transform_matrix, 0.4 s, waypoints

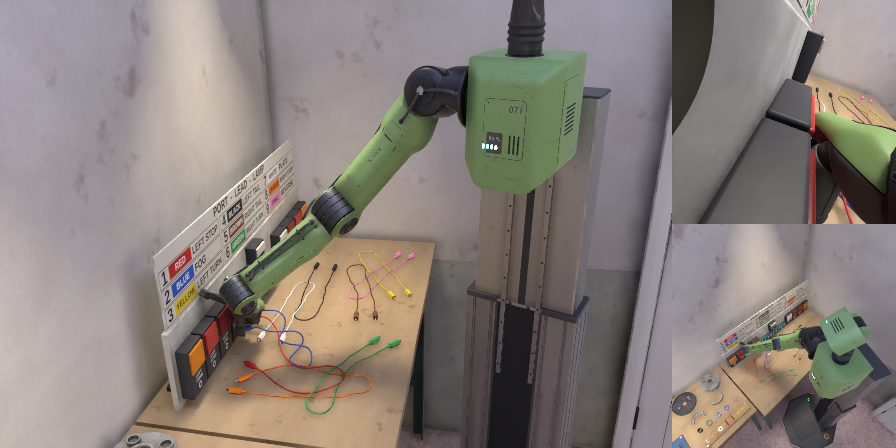R 269 -594 46, 4 -28 -96, -95 -31 6, 0, tips 4 37 105, 19 54 107, 7 45 63, -10 43 56. Base. Camera 1180 395 877, -74 -55 -39, -58 81 -4
matrix: 0.314 -0.949 0.035 0.269 -0.907 -0.311 -0.283 -0.594 0.279 0.057 -0.958 0.046; gripper: 0.000; thumb: 0.004 0.037 0.105; index: 0.019 0.054 0.107; middle: 0.007 0.045 0.063; ring: -0.010 0.043 0.056
base: 0.000 0.000 0.000

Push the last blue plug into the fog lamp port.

matrix: 0.314 -0.948 0.044 0.271 -0.907 -0.313 -0.280 -0.602 0.280 0.048 -0.959 0.044; thumb: 0.018 0.055 0.093; index: 0.022 0.037 0.095
base: 0.000 0.000 -0.001
